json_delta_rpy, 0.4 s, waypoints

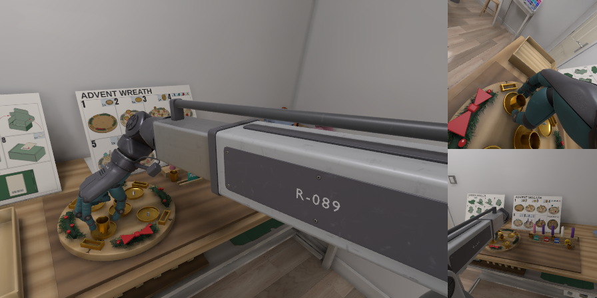R 637 231 70, 1 0 -100, -3 100 0, 35, tips 15 22 122, 24 73 123, 6 72 123, -8 31 78, -19 32 70. Base. Camera 126 280 493, 73 -53 -43, -54 -84 10

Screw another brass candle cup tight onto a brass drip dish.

{"arm": {"position": {"x": -1.0, "y": 0.7, "z": -0.4}, "rotation": {"roll": 0.0, "pitch": 0.1, "yaw": 0.0}, "grip": 0.33, "thumb": {"thumb_x": 0.0, "thumb_y": 3.5, "thumb_z": 0.0}, "index": {"index_x": 0.0, "index_y": -2.5, "index_z": 0.0}, "middle": {"middle_x": 0.0, "middle_y": -4.5, "middle_z": 0.0}, "ring": {"ring_x": 0.0, "ring_y": -0.1, "ring_z": -0.3}, "little": {"little_x": 0.3, "little_y": 0.2, "little_z": 0.5}}, "base": {"forward": -0.1, "left": 0.2, "turn_left": 0.0}}
